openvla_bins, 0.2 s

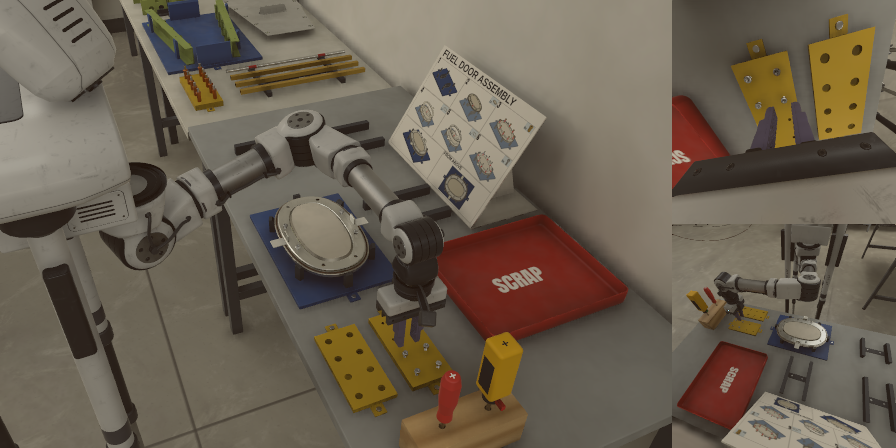R 128 202 1155, -1 78 62, -92 24 -31, 22. Base. Camera 1788, 1 -79 -62

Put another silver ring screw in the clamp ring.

128 132 130 128 128 128 50 128 128 128
